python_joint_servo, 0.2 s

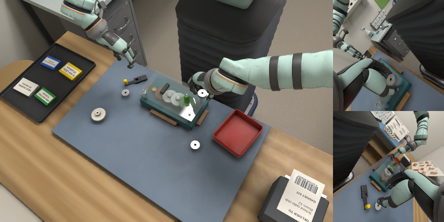R joints 61 71 -71 113 121 -55 -33, 393 -170 958, 0 0 -100, 0 100 0, 35, tips 13 16 105, 18 63 106, 3 63 106. L joints 73 58 -90 114 113 -44 -33, 356 91 917, 1 1 -100, 20 98 2, 31, tips 13 -18 104, 17 -61 106, 3 -61 105. Torso joints 312. Base. Camera 734 285 1558, -37 -34 -86, -55 83 -10
right.servo_j([1.069, 1.235, -1.238, 1.973, 2.120, -0.963, -0.571])
right.gripper.move(0.035)
right.move_thumb(0.013, 0.016, 0.105)
right.move_index(0.018, 0.063, 0.106)
right.move_middle(0.003, 0.063, 0.106)
left.servo_j([1.274, 1.012, -1.568, 1.984, 1.968, -0.765, -0.579])
left.gripper.move(0.031)
left.move_thumb(0.013, -0.018, 0.104)
left.move_index(0.017, -0.061, 0.106)
left.move_middle(0.003, -0.061, 0.105)
torso.move(0.312)
base.move(0.000, 0.000, 0.000)

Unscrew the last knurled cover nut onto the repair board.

right.servo_j([1.067, 1.236, -1.238, 1.972, 2.121, -0.963, -0.573])
right.move_thumb(0.013, 0.015, 0.105)
left.servo_j([1.270, 0.893, -1.494, 1.806, 2.336, -1.158, -1.025])
left.move_thumb(0.012, -0.018, 0.104)
left.move_index(0.017, -0.062, 0.106)
left.move_middle(0.003, -0.060, 0.105)
